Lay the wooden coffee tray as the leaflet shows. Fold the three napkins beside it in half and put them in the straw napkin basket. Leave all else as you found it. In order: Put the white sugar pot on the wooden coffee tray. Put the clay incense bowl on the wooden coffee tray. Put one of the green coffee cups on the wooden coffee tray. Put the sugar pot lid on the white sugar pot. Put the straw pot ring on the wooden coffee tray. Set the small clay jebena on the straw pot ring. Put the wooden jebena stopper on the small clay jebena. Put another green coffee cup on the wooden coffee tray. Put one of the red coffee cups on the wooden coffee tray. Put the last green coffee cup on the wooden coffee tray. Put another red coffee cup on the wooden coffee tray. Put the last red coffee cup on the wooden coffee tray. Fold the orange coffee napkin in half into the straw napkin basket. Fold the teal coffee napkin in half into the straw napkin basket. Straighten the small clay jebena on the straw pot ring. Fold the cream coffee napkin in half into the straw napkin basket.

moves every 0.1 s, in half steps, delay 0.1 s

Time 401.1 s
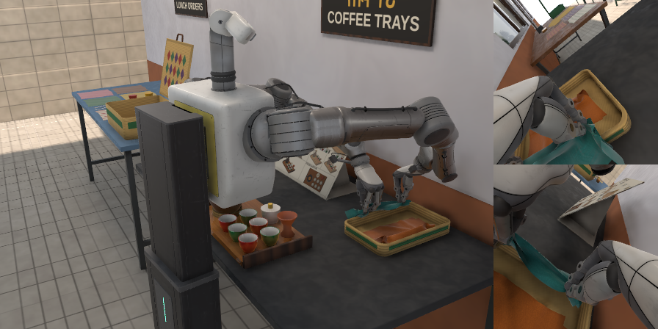C521 R631687641500600500454500589000t518546635i526553635m507555636r489547560e614590554 L596687624500600500454500589000t517459635i525446635m504449634r489453560e521601689

R509504476t502518493 L509504476t503474490
R505502484t502518493 L505502484t503474490
Rt502518493 Lt503474490
Rt502518493 Lt503474490
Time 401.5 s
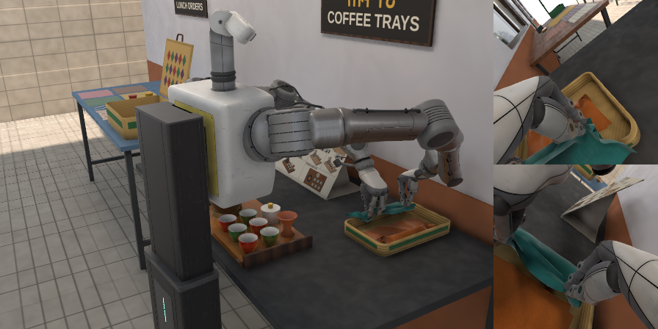C521 R633688637500600500454500589000t518546635i526553635m507555636r489547560e615591550 L598688619500600500454500589000t517459635i525446635m504449634r489453560e524602685

Rt502518493 L498498501t503474490
Rt502518493 Lt503474489
Rt502518493 Lt503474489
Rt502518493 Lt503474490
R496498501t502518493 L496498499t503474490
Rt502518493 Lt503474490
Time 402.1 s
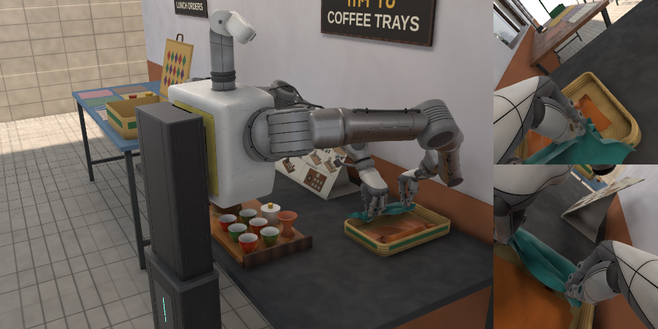C521 R633688637500600500454500589000t518546635i526553635m507555636r489547560e615591550 L598688619500600500454500589000t517459635i525446635m504449634r489453560e524602685

Rt502518493 Lt503474490
Rt502518493 L496498501t503474490
Rt502518493 Lt503474489
Rt502518493 Lt503474489
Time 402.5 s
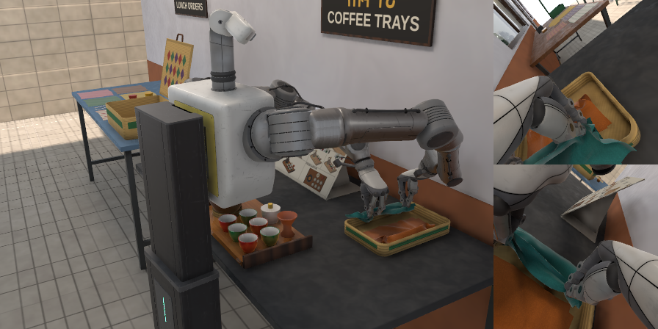C521 R633688637500600500454500589000t518546635i526553635m507555636r489547560e615591550 L598688619500600500454500589000t517459635i525446636m504449634r489453560e524602685

Rt502518493 Lt503474490
Rt502518493 L499498498t503474490
R500498494t502518493 L500500494t503474490
R503500489t502518493 L503502489t503474490
R506502481t502518493 L505504484t503474490
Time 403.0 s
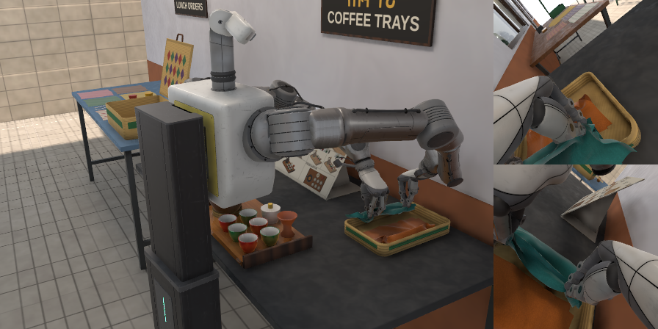C521 R633688637500600500454500589000t518546635i526553635m507555636r489547560e615591550 L598688619500600500454500589000t517459635i525446635m504449634r489453560e525602685

R508504478t502518493 L508504478t503474489
R509506476t502518493 L511504475t503474489
R510506473t502518493 L513506475t503474489
R511506471t502518493 L510506473500502500500t503474490
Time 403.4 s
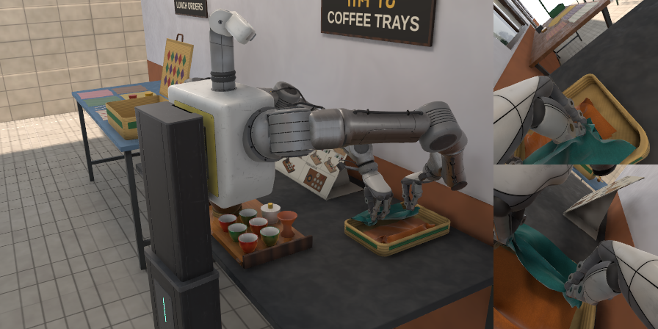C521 R635690632500600500454500589000t518546635i526553635m507555636r489547560e616592547 L601690614500600500454500589000t517459635i525446635m504449634r489453560e527603682

R511506471t502518493 L510506473t503474490
R510506473t502518493 L510506473t503474490
R510504473t502518493 L511506475t503474490
R509504476t502518493 L509504476t503474490
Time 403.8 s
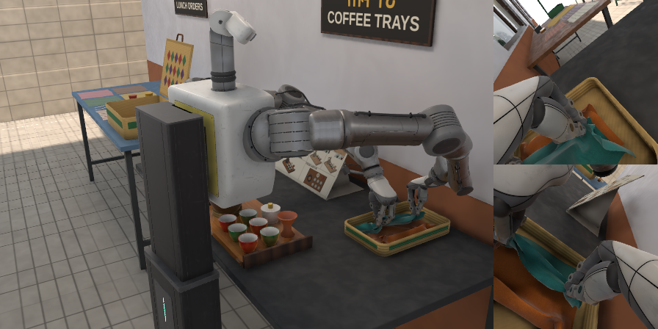C521 R638691626500600500454500589000t518546635i526553635m507555636r489547560e617593543 L604692609500600500455500589000t517459635i525446635m504449634r489453560e531605677

R506504481t502518493 L506502481t503474490
R504502488t502518493 L504502486t503474490
R502500493t502518493 L502500493t503474489
R499498496t502518493 Lt503474489
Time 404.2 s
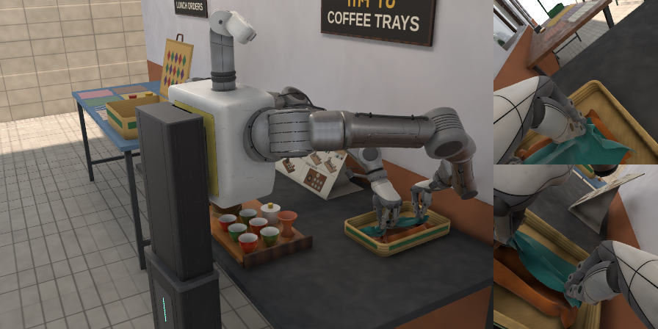C521 R640693623500600500454500589000t518546635i526553635m507555636r489547560e618594540 L606693605500600500455499589000t517459635i525446636m504449634r489453560e533606674

Rt502518493 Lt503474489
Rt502518493 Lt503474490
Rt502518493 Lt503474490
Rt502517493i497492497m498490495 Lt503475491i497509496m502508496
Rt500507496i499500499m499499497r500499503 Lt501487494i500498500m502499498r500502503
Rt498491499i500512501m500512499r500499506 Lt499504498i500488500m502485500r500503507
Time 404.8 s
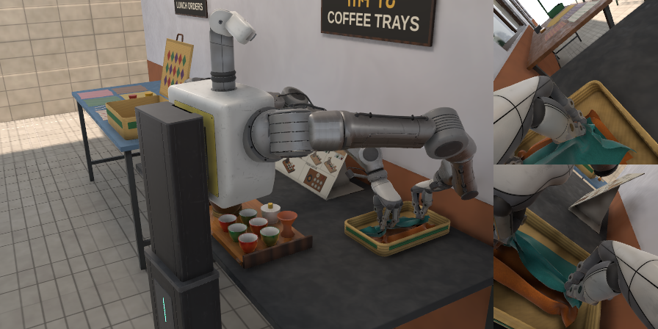C521 R640693622500600500454500589000t518546635i526553635m507555636r489547560e618594540 L606693605500600500455500589000t517459635i525446635m505448635r489453560e534606673

Rt497482500i501518500m501519499r500497510 Lt498513499i501480501m501480500r500501508
Rt497480501m500519501 Lt497517500i500481499m501480501r500501506
Rt498488500i500511499m500510500 Lt498512501i500488499m500489501r500501505
Ri499505500m500503500 Li500497499m500497500
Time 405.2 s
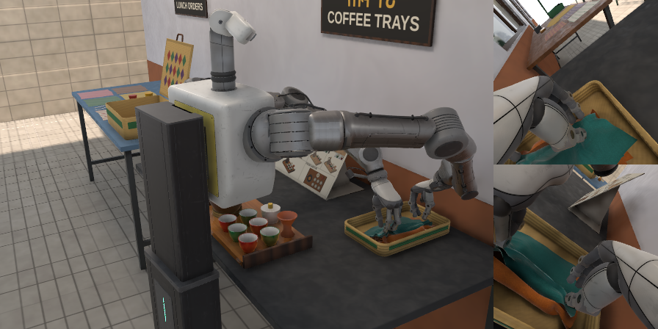C521 R640693622500600500454500589023t515531634i527569636m507571635r489544570e618594540 L606693605500600500455500589023t515468634i526429636m507429635r489455568e534606673

hold
Lm500501500
hold
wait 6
R496486499t499497501i500503500m500503501 L496486499t500502500i500498500m500498500
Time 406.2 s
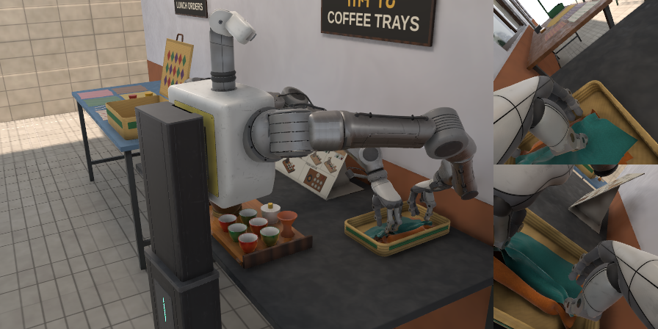C521 R640693622500600500454500589031t515527634i526574636m507574635r489543571e618594540 L606693605500600500455500589031t515473634i526426635m507426635r489457571e534606673

R496472499t499494500i500506499m500506500 L496474499t499505500i500494500m500494500
R496456501500502500500t498491500i500509500m500509500 L496458501t499508499i500491500m500491500
R492448503t498489500i500511500m500511500 L494446502498498501500t498510499i500490500m500489500
R487438504t498489500i500511500m500511500e501450504 L487436504t498511500i500489500m500489500
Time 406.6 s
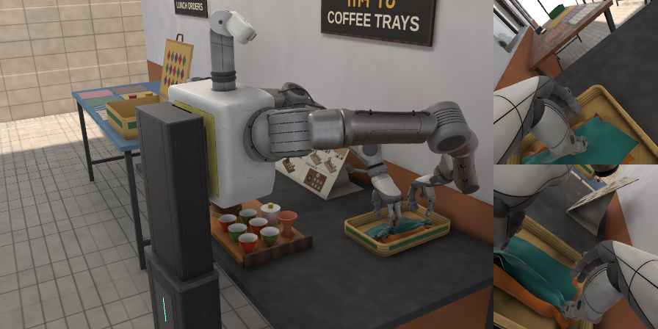C521 R640686623500600500455500589045t514520634i526581635m507582635r489543571e618590539 L605687605500600500455500589044t514479634i526419635m507419635r489457571e534602674

R479434507t498490500i500510500m500510500 L479434507t498511500i500489500m500489500
R472432511 L472434511
R468436511 L468438513500500500500
R470446510 L472444511
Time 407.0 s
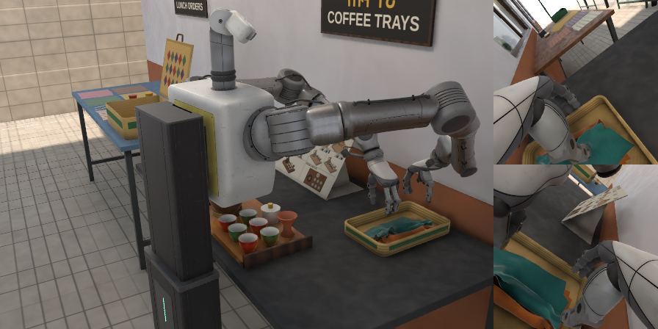C521 R636673624500600500455500589068t512509634i526593635m507593635r489543571e618577537 L601673606500600500454500589068t512491634i526407635m507407635r489457571e532591679

R475454508 L476454510
R481466506 L481466506
R487474506 L487476504
R491486503 L490486501
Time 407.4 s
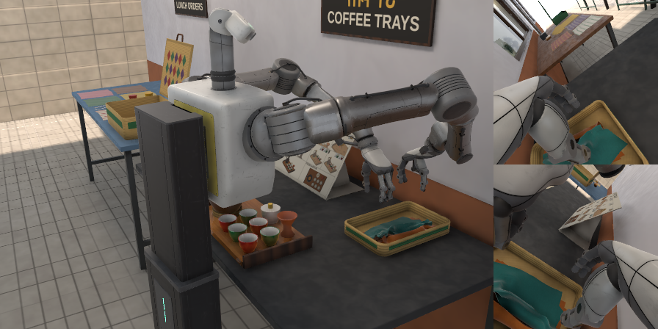C521 R632665626500600500455500589068t512509634i526593635m507593635r489543571e618569537 L597665608500600500454500589069t512491634i526406635m507406635r489457571e528582684

hold
hold
hold
R499506498t501504500i500497500m500496500 L503506501t501495500i500504500m500503500
R501512496t501507500i500493500m500493500 L509512501t501492500i500507500m500507500
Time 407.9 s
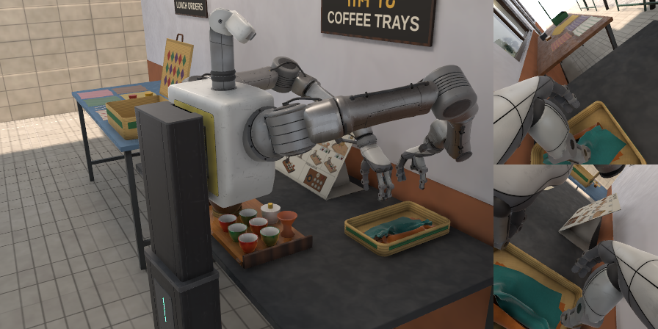C521 R631664626500600500455500589068t512509634i526593635m507593635r489543571e617568537 L596664608500600500454500589069t512491634i526406635m507406635r489457571e528581684

R502522493t502510500i500490500m500490500 L515522501t502489500i500510500m500510500
R504530492t502511500i500489500m500489500 L519528500t502489500i500511500m500511500
R505538490t502510500i500489500m500489500 L523534501t502490500i500511500m500511500
R506538487t502510500i500489500m500489500 L527536504t501491500i500511500m500511500
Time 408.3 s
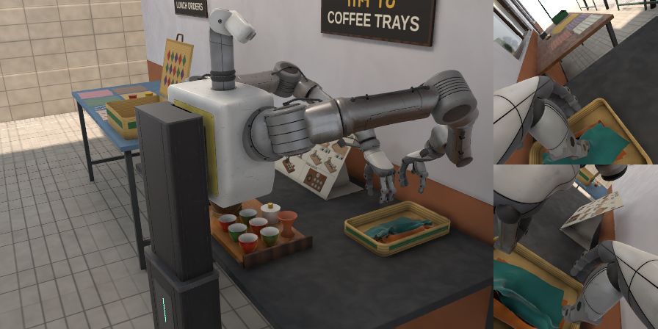C521 R632668625500600500455500589049t513518634i526583636m507583635r489543571e618571536 L600668609499600499454500589048t513481634i526417635m507416635r489457571e529586682

R506540487t501508500i500495500m500495500 L528540501t500501500i500501500m500501500
R506540487t500503500i500495500m500496500 L528538501501500497500t500494499i499504499m500504499r500500498
R504542488t500503500m500498500 L526540502t500501500i500502500m500502500r499500500
R505540490t500503499i500496499m500497499 L524540502t500497500i500504500m500505500r500500501
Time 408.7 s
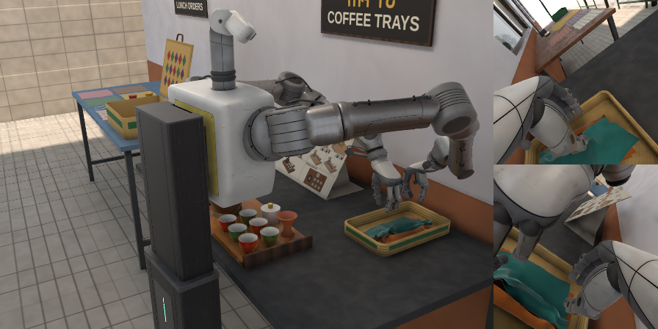C521 R634677623500600500455500589030t515528634i526574636m507574635r489543571e619578536 L606677609499600500454500589035t514475634i526424635m507424635r489457571e532594678

R504540492t500501500i500499500m500499500 L520542502t500500501i500500501m500500501r500500501
R503542495 L515542501t501492499i499503500m500503499r500500499
R499538496500498500500 L509538501t500500501i500501500m500501500r500500499
R497530499 L501534502t500499500
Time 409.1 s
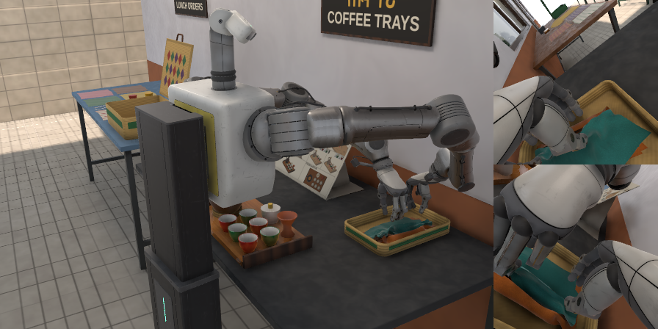C521 R636686621500600500455500589026t515529634i526571635m507572635r489543571e619586536 L611686609500600500454500589028t515472634i525427636m507427635r489457571e534603673

R496520499 L498524501r500500501
R496514499t500501500 L496518499
hold
hold
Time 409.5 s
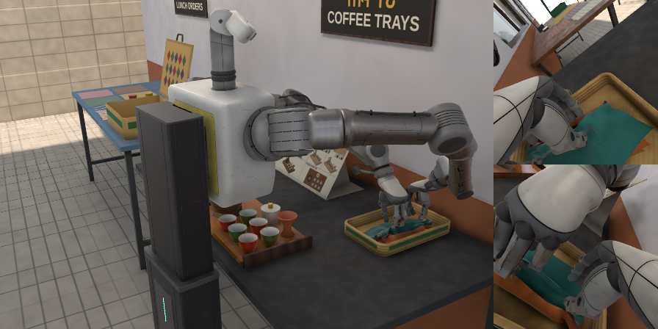C521 R636692621499600500454500589026t515529634i526571636m507572635r489543571e618591537 L612692609500600500454500589026t515470634i526428635m507428635r489457571e534608672

hold
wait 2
L497498503
hold
hold
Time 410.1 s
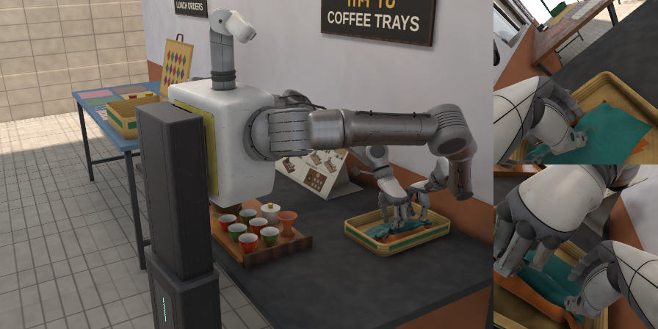C521 R636692621499600500454500589026t515530634i526571636m507572635r489543571e618591537 L612692610500600500454500589026t515470634i526428635m507428635r489457572e534608672

hold
R496502501 L497500499
R496504501 L497502499
R496508501 L496506499
R498510501499500498500 L496510499
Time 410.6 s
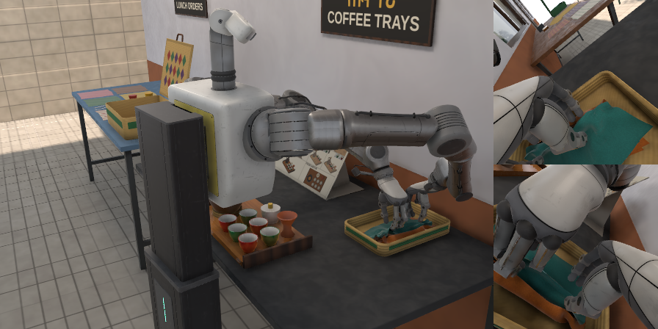C521 R636693621499600500454500589026t515530634i526571636m507572635r489543571e618592537 L612693610500600500454500589026t515470634i526428635m507428635r489457572e534609671

R497514499 L496514499
R497514499 L496514499
R496514499 L497512499
R496512501 L497508499
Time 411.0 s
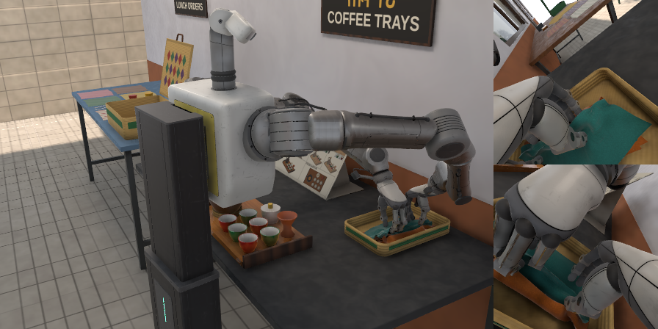C521 R636696621500600500454500589026t515530634i526571636m507572635r489543571e618594538 L612696610500600500454500589026t515470634i526428635m507428635r489457572e534611671

R496508501 L498506501
R496504501 L496504501
hold
hold
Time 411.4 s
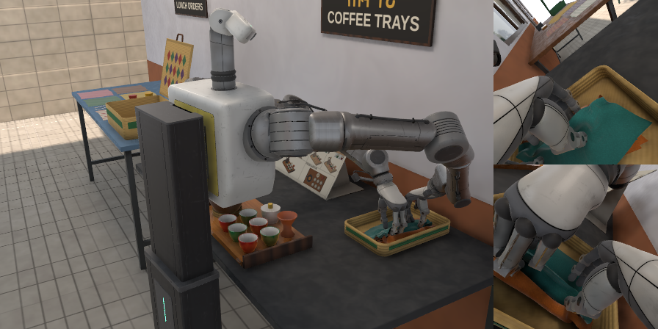C521 R636698621500600500454500589026t515530634i526571636m507572635r489543571e618596538 L612698609500600500454500589026t515470634i526428635m507428635r489457572e534612670

hold
R497502499t501503500i500496500m500496500 Lt500497500i500503500m500504500
R497504499t501505500i500494500m500495500 Lt501495500i500505500m500505500
Ri500494500m500495500 Li500505500m500505500
R498500501t501504500i500494500m500495500 Lt501496500i500505500m500505500
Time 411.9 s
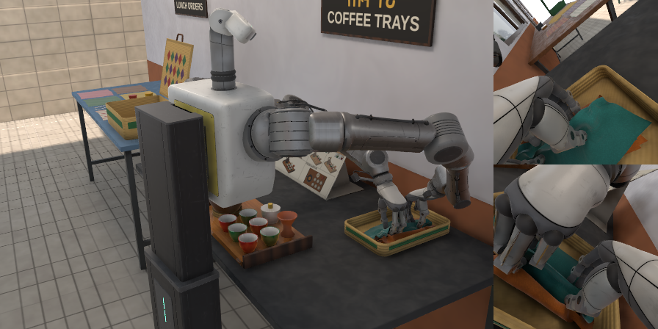C521 R636699621500600500454500589018t516533634i526567636m507568635r489543571e618597538 L612698609500600500454500589019t516467634i526432635m507432635r489457572e534612670

Rt501504500i500494500m500495500 Lt501496500i500505500m500505500
Ri500494500m500495500 Li500505500m500505500
Rt501504500i500494500m500494500 Lt501496500i500505500m500505500
Rt501504500i500494500m500494500 Lt501496500i500506500m500505500
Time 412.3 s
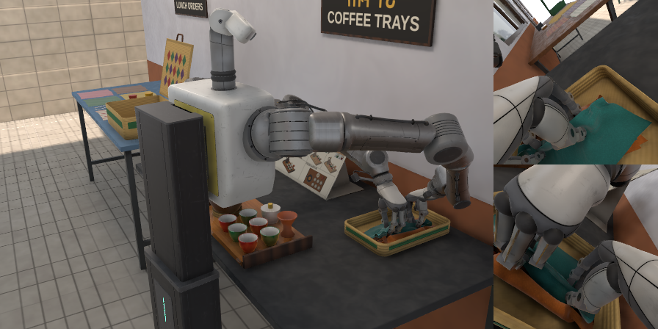C521 R636700621500600500454500589007t516537634i526560636m507562636r489543571e617597539 L612698610500600500454500589009t516463634i526438636m507438636r489457572e534612670

Rt501504500i500493499m500494499 Li500506500m500506500
Rt501504500i500493498m500494499 Lt501496501i500506500m500506500
Rt501504500m500494500 Lt501496500i500506499m500506499
Rt501506500i499496499 Lt501495500i500506499m500506500
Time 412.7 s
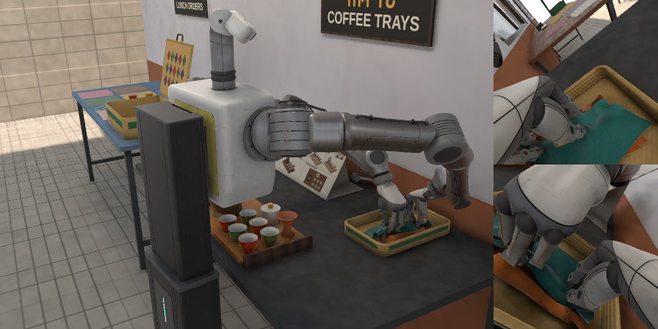C521 R636700621500600500454500589000t517539635i527554636m507556636r489543571e617597539 L612698610500600500454500589000t517460635i526443636m507444636r489457572e534612670

Rt501508498i498497499m499496498 Lt501493499m500505499
Rt502515496i497493498m499493496r500501497 Lt501491497i498505498m499504497r500500499
Rt502520493i496489496m499490494r500500497 Lt502483495i497507497m499508495r500500497
Rt502519493m499490495r500500497 Lt503478493i497509497m498511495
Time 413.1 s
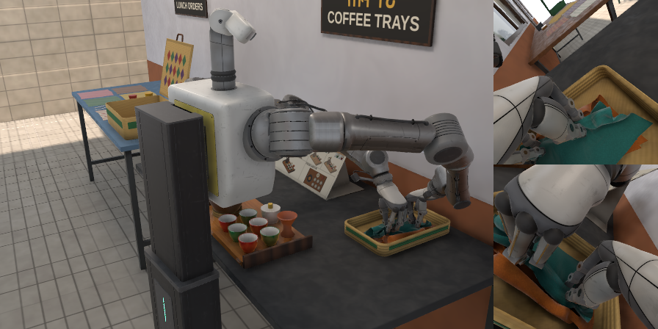C521 R636699621500600500454500589000t517540636i527555636m507555637r489544569e617597539 L612698610500600500454500589000t516461636i526447635m507445637r489457571e534612670

Rt502519493r500500497 Lt503478493m499511495r500500497
Rt502520493r500500497 Lt503478493r500500497
Rt502520493r500500497 Lt503479493r500500497
Rt502520493r500501497 Lt503479493r500500497
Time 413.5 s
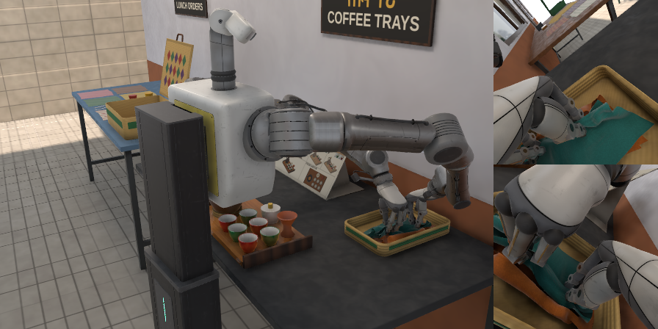C521 R636699621500600500454500589000t517539635i527553635m508555636r489544566e617597539 L612698610500600500454500589000t517461636i527446636m509446637r489457567e534612670

Rt502520493r500501497 Lt503479493r500499497
R496496499t502520493r500501497 L496496499t503479493r500499497
R496492499t502520493 L496492499t503479493r500499497
R497486499t502520493r500501498 L498486501t503479493r500499497
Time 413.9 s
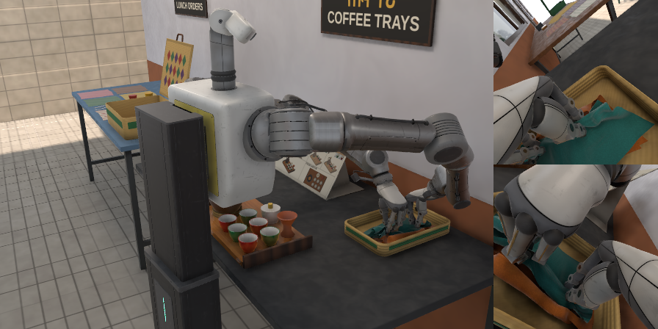C521 R635699621500600500454500589000t517539635i527553635m508555636r489545562e617597538 L612698609500600500454500589000t517461636i527447636m509446637r489456563e534612670

R498480501t502520493 L498482501t503479493
R498476501t502520493r500502499 L496476501t503479493r500499499
R496472501t502520493 L496474499t503479493r500498499
R496472499t502520493 L496474499t503479493
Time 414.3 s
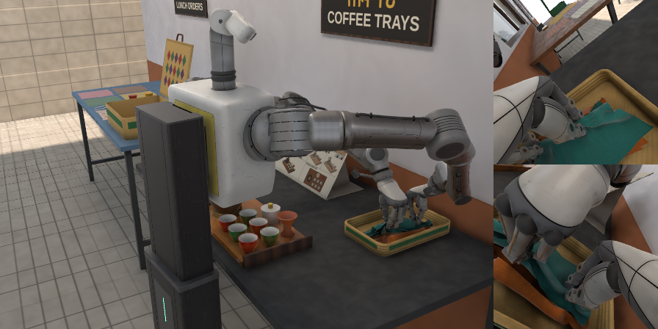C521 R636695621500600500454500589000t517539635i527553635m508555636r489547560e618594538 L612694610500600500454500589000t517461636i527447636m509446637r489454561e534610671

R497476499t502520493 L496478499t503479493
R499480498500502500500t502520493 L498480501t503479493
R497486499t502520493 L498486501t503479493
R496490499t502520493 L496490501t503479493
